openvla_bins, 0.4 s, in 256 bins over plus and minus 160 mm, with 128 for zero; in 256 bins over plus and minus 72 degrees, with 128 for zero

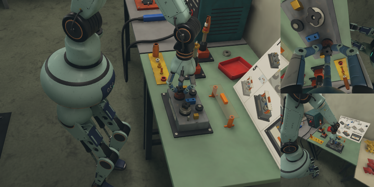R 156 -22 1096, 0 74 67, -76 -43 48, 28, tips 0 -24 147, 18 10 146, -18 11 146. Base. Camera 828, 0 -73 -68

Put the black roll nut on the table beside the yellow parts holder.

128 128 128 128 184 180 61 128 128 128 129 129 128 127 128 128 128 128 128
